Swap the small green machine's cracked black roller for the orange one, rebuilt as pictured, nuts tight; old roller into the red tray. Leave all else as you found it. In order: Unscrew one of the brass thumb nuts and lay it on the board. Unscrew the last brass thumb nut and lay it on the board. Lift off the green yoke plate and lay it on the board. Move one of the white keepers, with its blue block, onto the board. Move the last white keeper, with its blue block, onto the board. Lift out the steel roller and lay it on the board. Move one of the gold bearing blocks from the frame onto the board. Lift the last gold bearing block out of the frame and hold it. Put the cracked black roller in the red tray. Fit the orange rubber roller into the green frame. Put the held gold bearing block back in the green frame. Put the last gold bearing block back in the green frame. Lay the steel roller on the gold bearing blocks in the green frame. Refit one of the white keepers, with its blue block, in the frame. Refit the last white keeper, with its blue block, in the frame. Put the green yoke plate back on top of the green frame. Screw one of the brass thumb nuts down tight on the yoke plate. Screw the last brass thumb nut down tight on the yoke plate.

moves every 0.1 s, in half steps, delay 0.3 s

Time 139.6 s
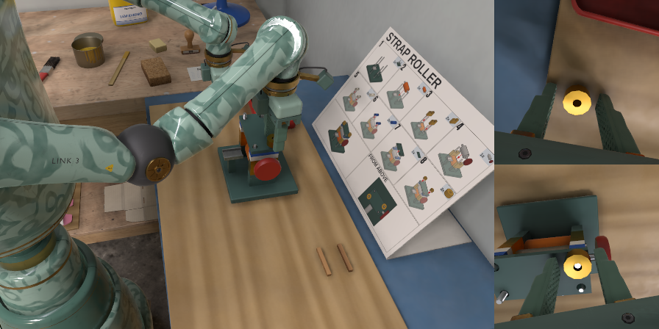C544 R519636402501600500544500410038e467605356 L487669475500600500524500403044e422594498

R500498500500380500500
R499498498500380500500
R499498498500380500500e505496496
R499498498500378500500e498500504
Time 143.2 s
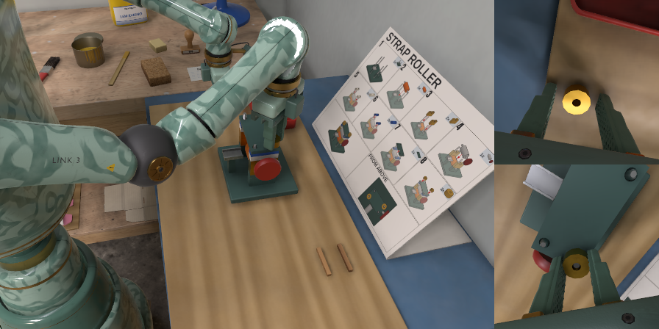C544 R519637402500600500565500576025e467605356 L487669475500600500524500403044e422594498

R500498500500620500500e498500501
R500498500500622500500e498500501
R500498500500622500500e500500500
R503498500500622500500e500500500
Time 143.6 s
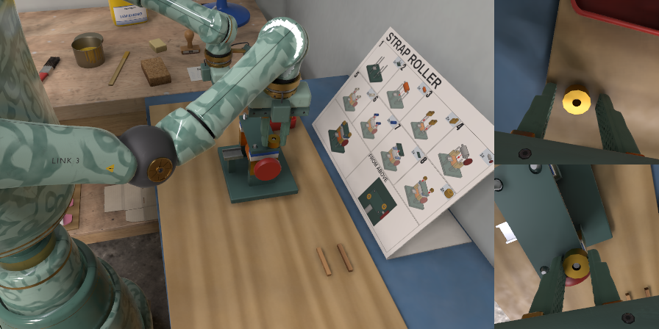C544 R519637402500600500600500497025e467605356 L487669475500600500524500403044e422594498

R503496500500620500500
R502498499500612500500e486500518
R502498499500572500500
hold
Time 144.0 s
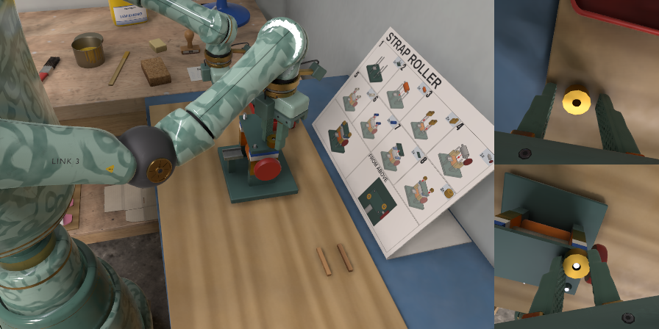C544 R519637402501600500560500420025e467605356 L487669475500600500524500403044e422594498

hold
hold
R502496499500500500514
R502496499500500500513
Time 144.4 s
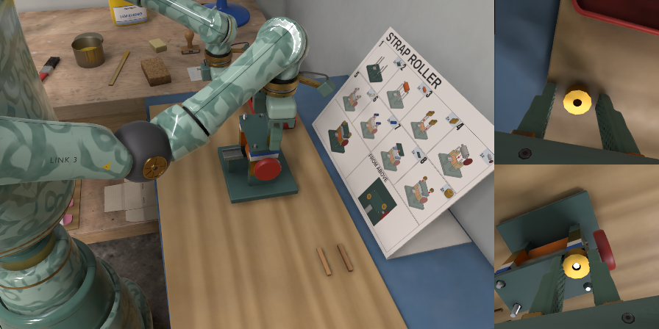C544 R519637402501600500510500401025e465605358 L487669475500600500524500403044e422594498

hold
hold
R498500501502472499500
R498502501500424500500
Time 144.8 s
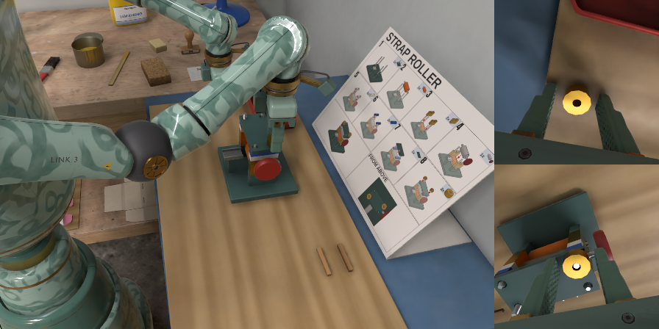C544 R519636402501600500510500400038e465605358 L488669475500600500524500403044e422594498

R499502498500392500500e518498477
R499500498500382500500
R499498498500380500500e520494473
R498498501500380500500
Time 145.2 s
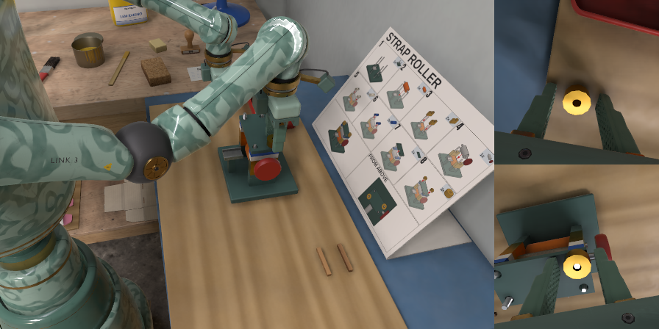C544 R519636402501600500535500406038e466605357 L487669475500600500524500403044e422594498

R499500498500378500500
R499498498500380500500
R499498498500380500500
R499500498500380500500e509494491
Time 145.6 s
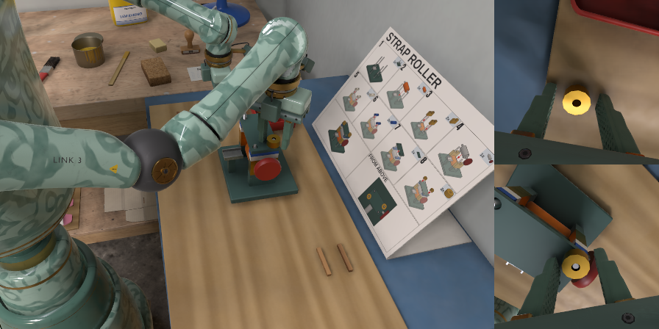C544 R519637402501600500595499468038e470604352 L487669475500600500524500403044e422594498

R500500500500380500500e502498499
R500498500500380500500e500500500
R500498500500380500500e500500500
R499500498500378500500e500500500
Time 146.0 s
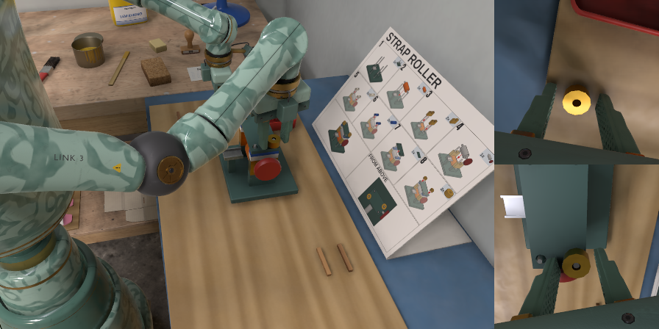C544 R519637402501600499584500554038e472602349 L487669475500600500524500403044e422594498

R499500498500378500500e498500501
R499498498500380500500e500502500
R500498500500380500500e502500499
R500500500500380500500e502500499
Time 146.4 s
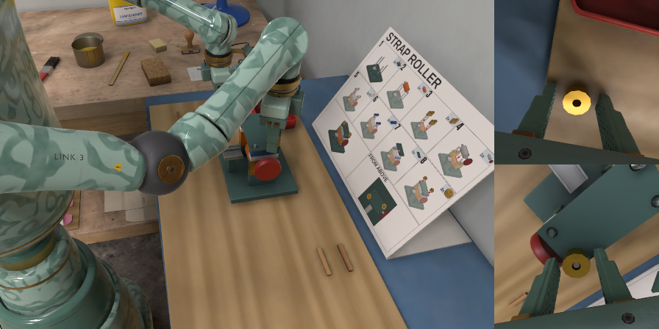C544 R519637402501600499511501599038e472602349 L488669475500600500524500403044e422594498

R499500498500380500500e500500500
R499500498500378500500e498502501
R499498498500378500500e500502500
R498500501500380500500e500502500
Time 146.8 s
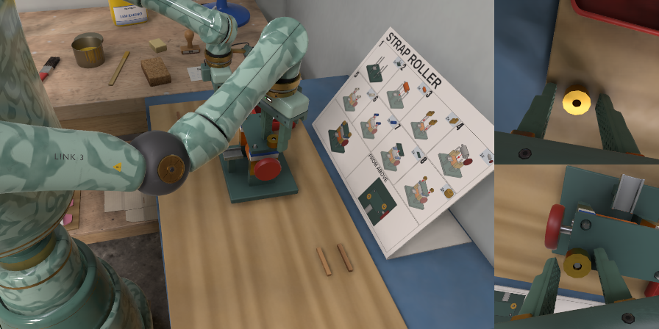C544 R519637402501600499429501571038e473602349 L488669475500600500524500403044e422594498

R500500500500408500478
R499498498500454500500e498500501
hold
hold
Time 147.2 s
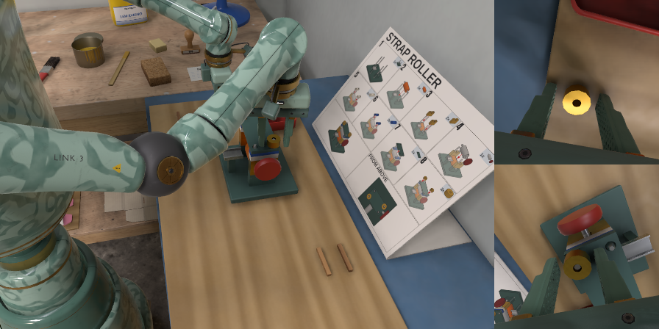C544 R519637401501600499401501489038e472603349 L487669475500600500524500403044e422594498

R500498500500528500500
R500498500500574500500
R500498500500608500500
R500498500500622500500
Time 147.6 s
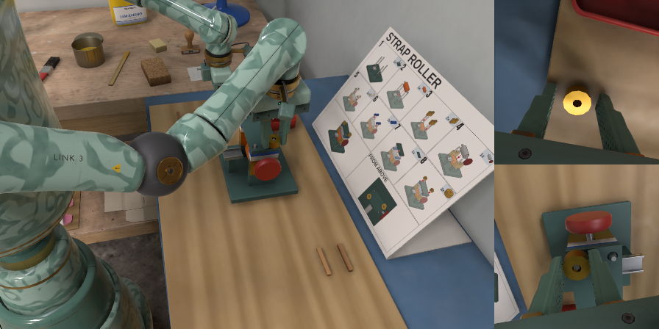C544 R519637401501600499405501469026e472603349 L487669475500600500524500403044e422594498

R500498500499622498500
R500498500499622498500e487504519
R503498500499622498500e494500509
R503498500499624498500e498500504
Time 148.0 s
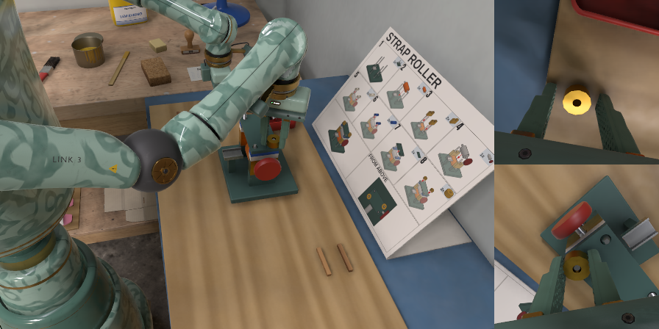C544 R519637401501600499407501536025e469604353 L487669475500600500524500403044e422594498

R503498500499624498500e498500504
R502498499499624498500e498500501
R503498498499622498500e500498500
R503498498499622498500e502498499
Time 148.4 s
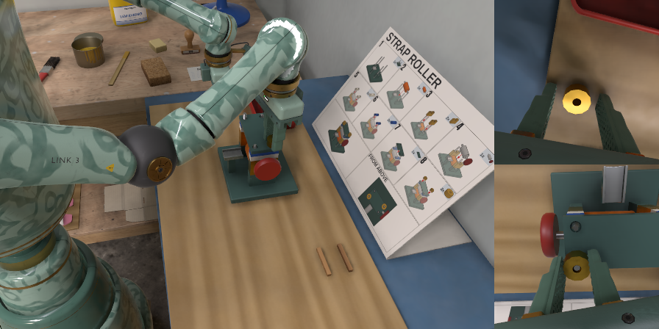C544 R518637402500600499469501595025e467605356 L487669475501600500524500403044e422594498

R503498498499624498500e502498499
R503498498499624498500e500498500
R502498496499622498500e502498499
R502498496500622500500e502500499
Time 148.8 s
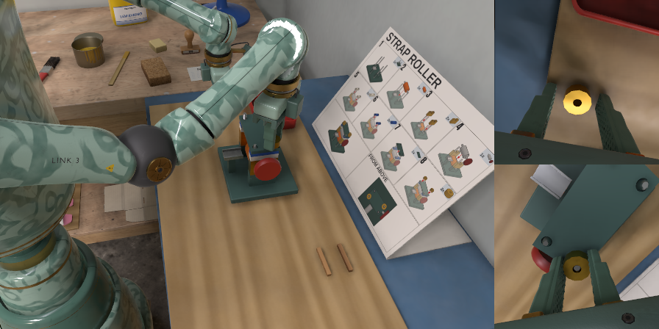C544 R518637402500600500555500584025e467605356 L487669475500600500524500403044e422594498

R500496497500624500500e502500499
R500496497500624500500e501500502
R500496497500622500500e502498499
R499496496500622500500e503498498
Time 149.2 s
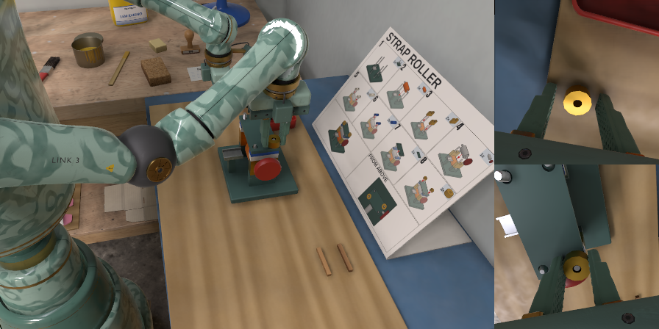C544 R519637402500600501600499509025e467605356 L487669475500600500524500403044e422594498

R499496496500624500500e500500503
R498496497500624500500
R499496498500596500500e491500514
R497496500500546500500
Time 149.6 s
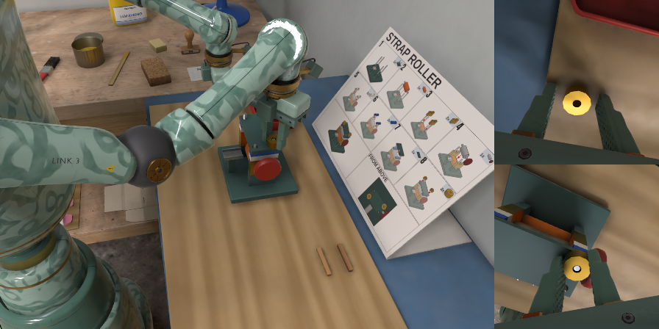C544 R519637402501600500569499428025e467605356 L488669475500600500524500403044e422594498

R497496500500512500500
hold
hold
hold
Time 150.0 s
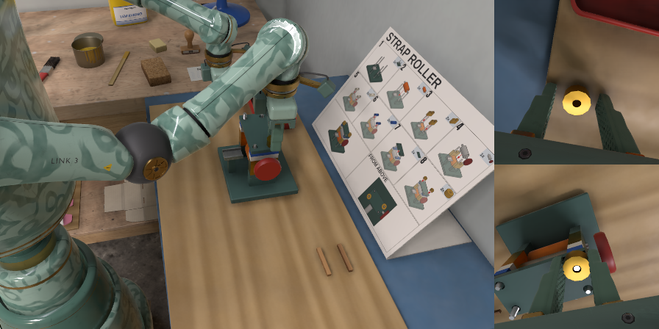C544 R519637402502600500511500401025e465606358 L488669475500600500524500403044e422594498

R497496500500500500514
R497496500500500500513
hold
hold
R500500500500490500500
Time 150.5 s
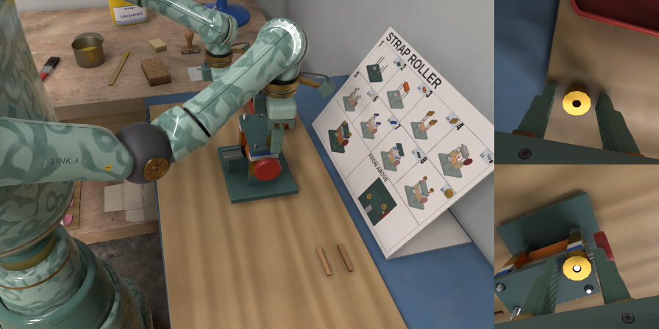C544 R519637402502600500510500400039e465606358 L488669475500600500524500403044e422594498

R499500498500450500500
R499498498500406500500
R499498498500384500500e520494476
R500500500500378500500
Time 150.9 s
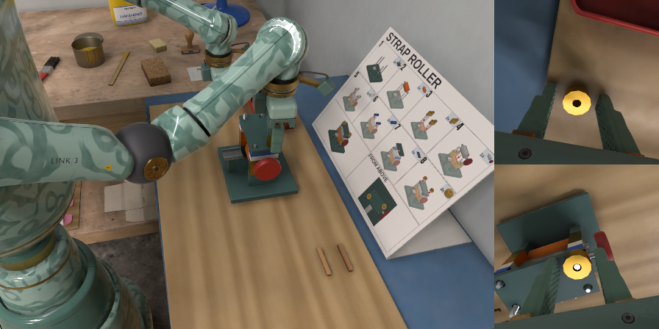C544 R519637402502600500517500401038e465606358 L487669475500600500524500403044e422594498

R499500498500378500500
R497500500498380501500e522490476
R500498500498380501500
R500498500501380502500
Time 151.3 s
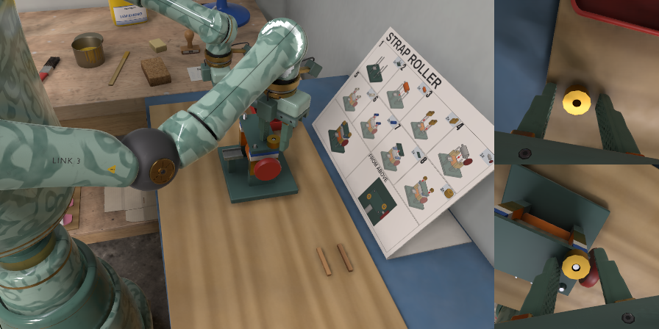C544 R519637402501600500585499448038e468605354 L487669475500600500524500403044e422594498

R499498498501380502500e504496492
R499498498500380500500e498500501
R499500498500378500500e498502501
R500500500500380500500e500500500
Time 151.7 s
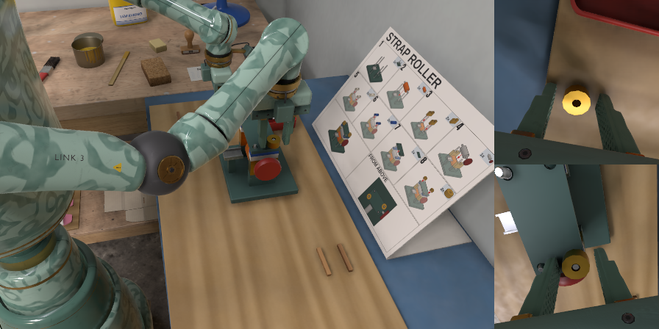C544 R519637402500600500594500534038e472602349 L488669475500600500524500403044e422594498

R500500500500380500500e499500498
R499498498500378500500e499500498
R499498498500378500500e499502498
R499500498500380500500e497502500
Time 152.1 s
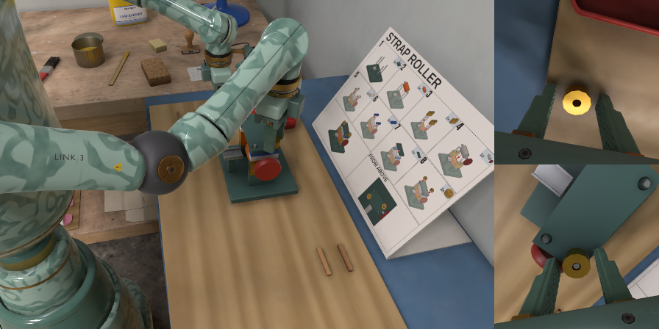C544 R519637402500600499533501594038e472602350 L487669475500600500524500403044e422594498

R500500500500380500500e499502498
R500498500500380500500e500500497
R500498500500380500500e499502498
R500498500500380500500e499502498
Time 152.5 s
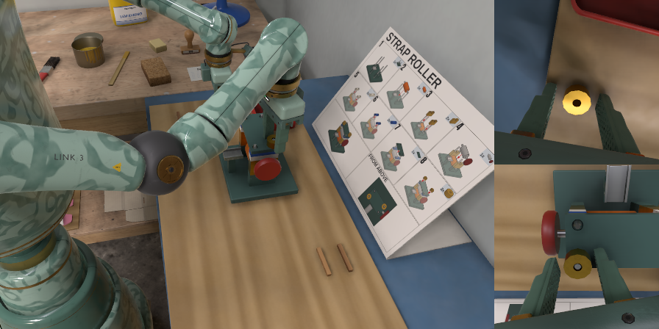C544 R519637401501600499447501585038e472602350 L488669475500600500524500403044e422594498

R497500500500378500500e499502498
R499500498500388500478e500500497
R499500498501430502500
R502500499500474500500
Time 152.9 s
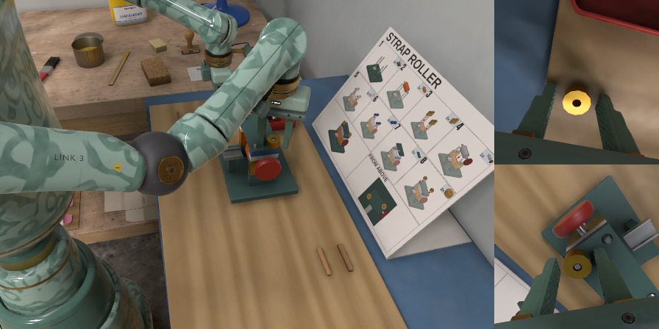C544 R519637402502600499401502511038e472603349 L487669475500600500524500403044e422594498

R502500499500496500500
R502500499500508500500
R502500499500550500500
R502500499500596500500
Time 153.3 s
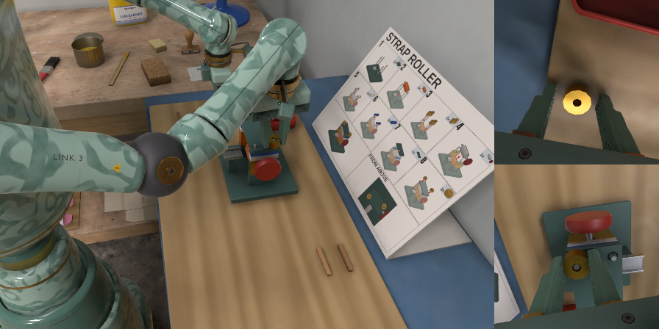C544 R519637402501600500405501468025e472602349 L487669475500600500524500403044e422594498

R502500499500618500500
R502500499500624500500
R502500499500624500500
R502500499500624500500e486506518
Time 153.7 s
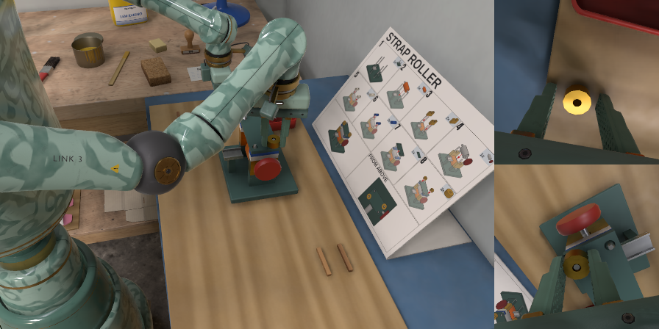C544 R519637402501600499401501514025e471603351 L487669475500600500524500403044e422594498

R502500499500624500500e494502509
R502500499500624500500e498500501
R502500499500624500500e500498500
R502500499500622500500e500500500
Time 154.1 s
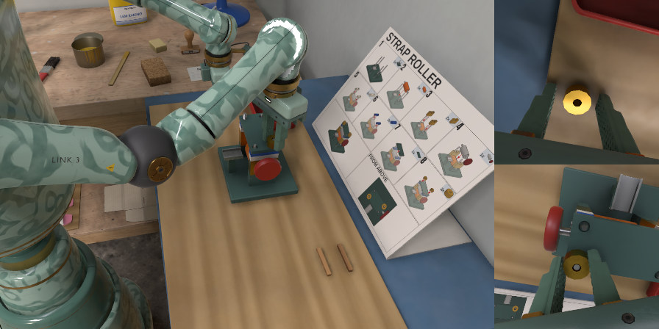C544 R519637402500600499449501586025e467605355 L487669475500600500524500403044e422594498

R502500499500624500500e498502501
R500498497500624500500e500500500
R500498497500624500500e499500498
R500498497500622500500e500500500
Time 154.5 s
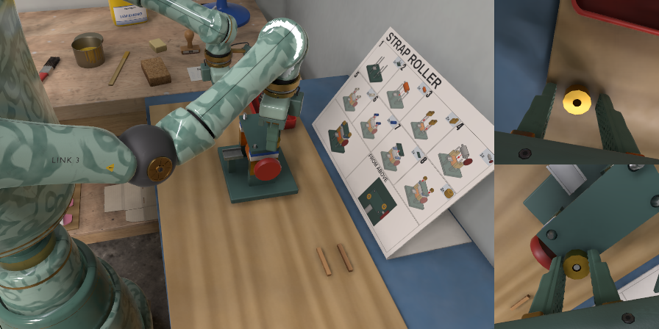C544 R519637402500600500535500594025e467605356 L487669475500600500524500403044e422594498

R502498499500622500500e500500500
R502498499500624500500e502500499
R500498497500624500500e502500499
R500498497500622500500e500500497
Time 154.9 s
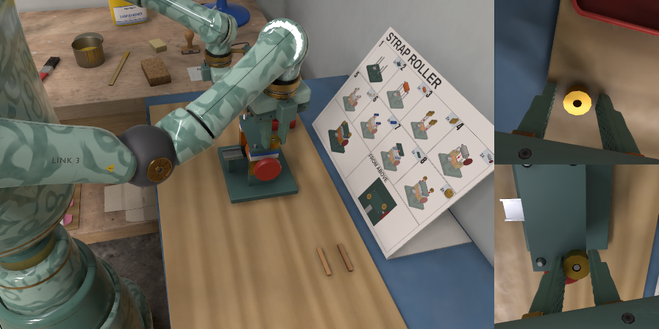C544 R519637402500600500595500531025e467605356 L487669475500600500524500403044e422594498

R499498498500622500500e500500500
R499498498500622500500e500500500
R499498498500622500500e496500505
R499498498500614500500
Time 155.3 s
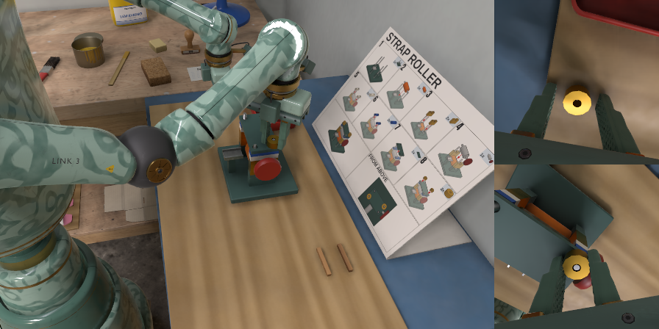C544 R519637402501600500583500445025e467605356 L487669475500600500524500403044e422594498

R499498498500572500500
R500498500500528500500
hold
hold
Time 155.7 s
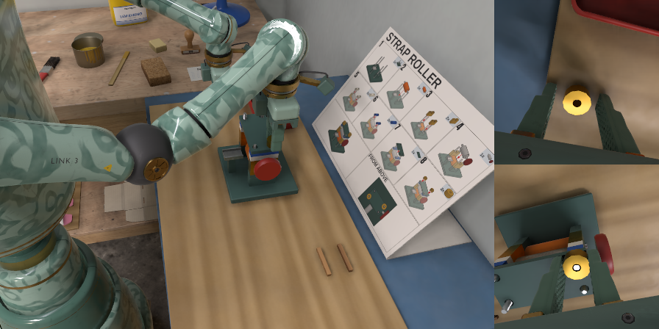C544 R519637402501600500516500401025e465606357 L487669475500600500524500403044e422594498

R500498500500502500515 L500500500500500500472
hold
hold
R497498500
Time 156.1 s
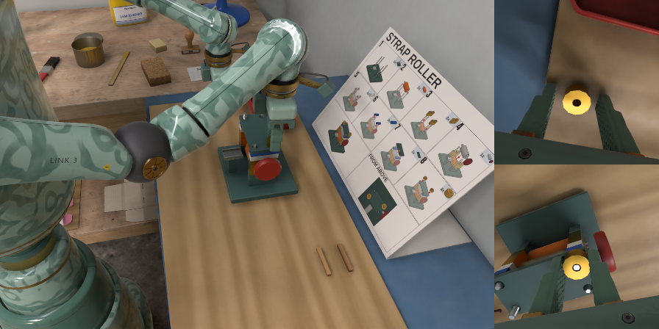C544 R519637402501600500511500401030e465605358 L487669475500600500524500403044e422594498

R499494498500498500500 L500494500
R500470497500480500500 L499474498500498500500
R502442493500454500500e543474461 L499448498500494500500
R510434473500424500500e562462435 L499422496501484502500
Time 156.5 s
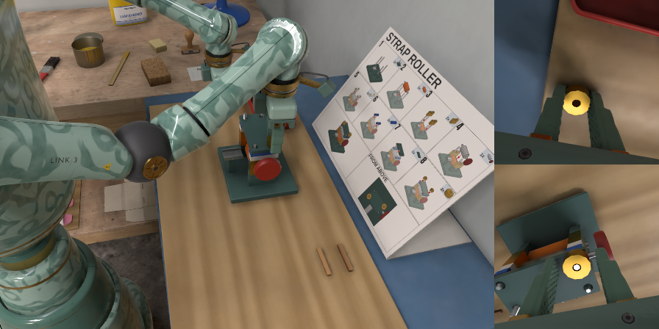C544 R519637402501600500511500401040e465605358 L488669475500600500524500403025e422594498

R521440450500400500540e562458422 L503404488501476502500
R529456432501388502500e550464419 L510398473500472500500
R532474422500386503500e540470422 L513408456500472500500
R534486418500386503500e531476423 L519422434500472500500
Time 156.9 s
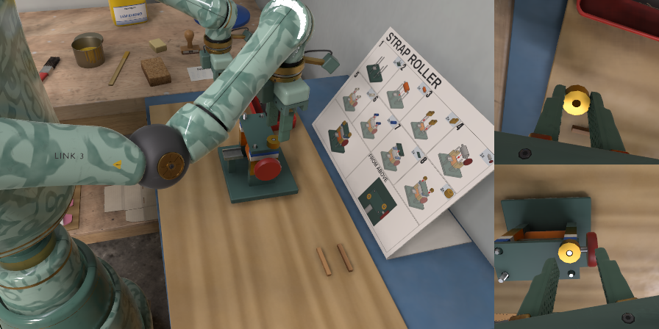C544 R521626398502600500550499413043e473601351 L488657474501600500532500405025e421589500

R536494420498390501500e521484433 L524438418498472501500
R532496432500408500500e512494452 L529456407498472501500
R522498449500430500500e506498468 L529468404500472500500
R512500472500460500500 L530480402500472500500
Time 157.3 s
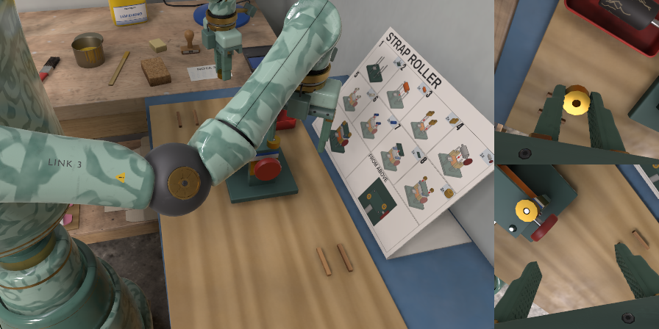C544 R528621382500600500598500479080e481594334 L491638463501600500551500414025e426580499

R503498490 L530488399500472500500
L529496400500472500500
L528498406499474498500
L522498425499478498500
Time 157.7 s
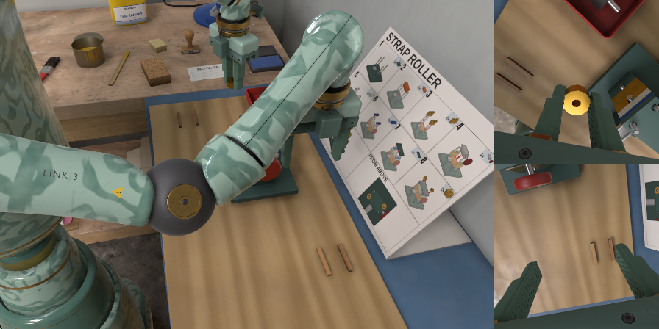C544 R532621373500600500597500523080e483593326 L498633442500600500568500426025e439575489

L516498447499484498500
L507498473
hold
hold
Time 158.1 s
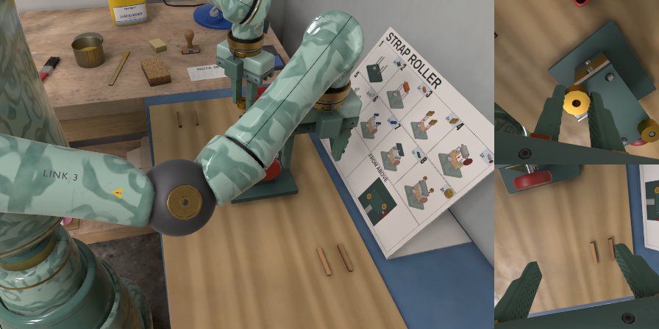C544 R532621373500600500597500522080e483593326 L504632424500600500580501440025e450573474

L498500501
hold
hold
hold
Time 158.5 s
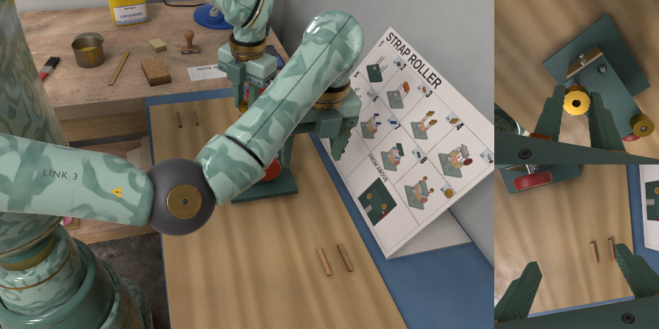C544 R532621373500600500597500522080e483593326 L504632422500600500581500441025e452573471

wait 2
L497506500
L498512501
L498516501
L498516501e497518500
L499516498
L499514498
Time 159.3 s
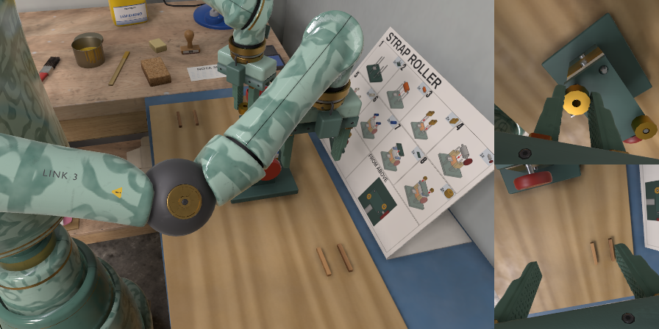C544 R532621373500600500597500522080e483593326 L504634422500600500581500441025e452574472

hold
L498502501
hold
hold
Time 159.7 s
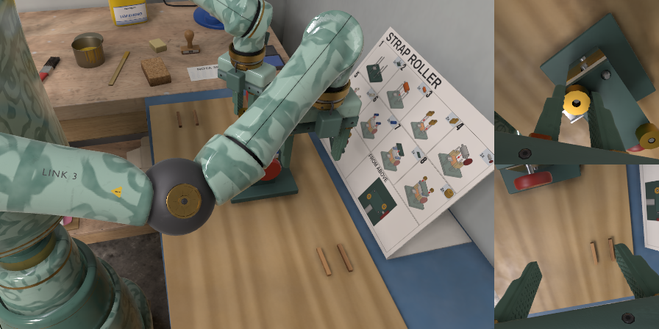C544 R532621373500600500597500522080e483593326 L504637422500600500581500441025e451577471

L499502498500546500500
L499502498500594500500
L499502498500616500500
L499502498500618500500
L499502498500618500500
L497502500500618500500
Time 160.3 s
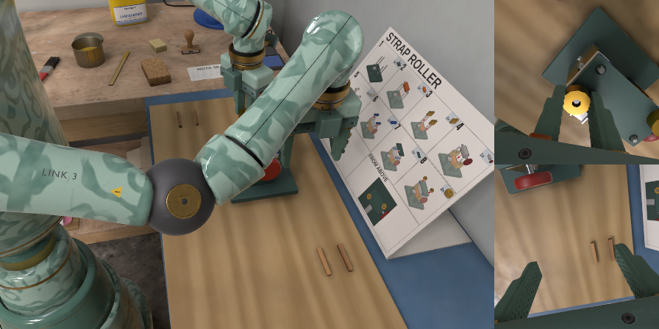C544 R532621373500600500597500522080e483593326 L504638422500600500557500418025e451579471

L497502500500618500500
L497502500501618502500e497528492
L497502500501618502500
L497502500500616500500
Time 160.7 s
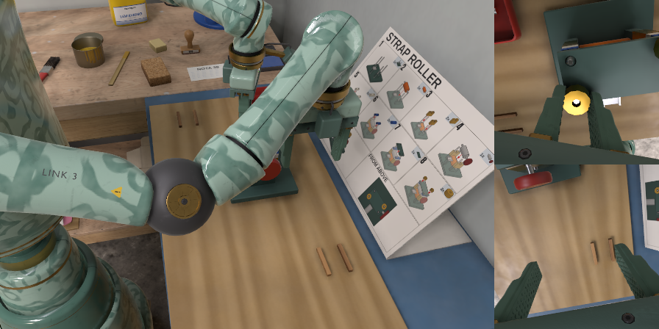C544 R532621373500600500597500522080e483593326 L504638422500600499475499403025e450583471

L497502500500618500500
L497502500500618500500
L497502500500616500500
L498502501502618499500e497528485
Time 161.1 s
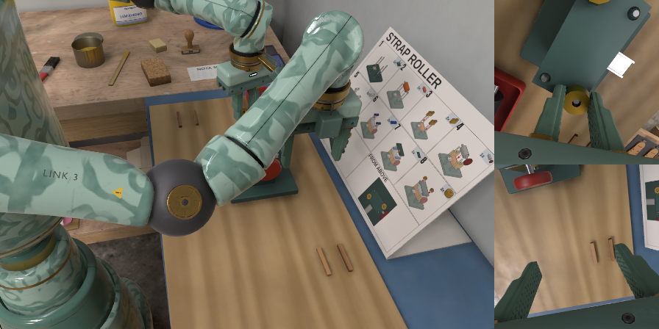C544 R532621373500600500597500522080e483593326 L504638422500600499410499456025e450588469

L498502501500618500500
L498502501500618500500
L498502501502616499500
L498502501502616499500
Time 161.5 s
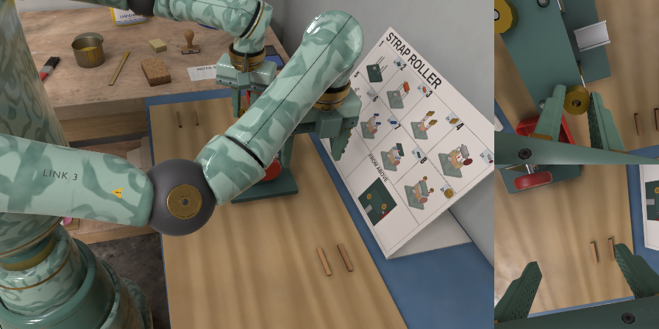C544 R532621373500600500597500522080e483593326 L504638422499600500408499539025e449593467

L498502501500618500500e495524486
L498502501500618500500
L498502501502616499500
L498502501502616499500e494524482
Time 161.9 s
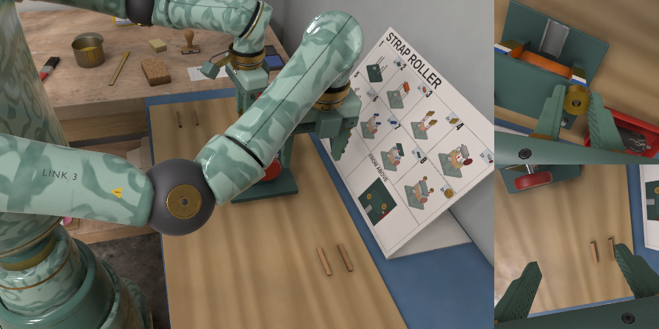C544 R532621373500600500597500522080e483593326 L504638422499600500470500595025e448597465

L500502500501618502500
L500502500501610502515e500508493
L500502500500570500513
L500500500500526500500
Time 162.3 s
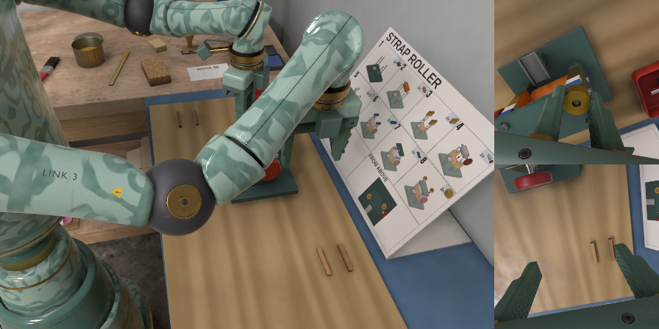C544 R532621373500600500597500522080e483593326 L504638422499600500552500585025e447601462

hold
L497498500502492499500
L497500500502450499500
L500500500500406500500
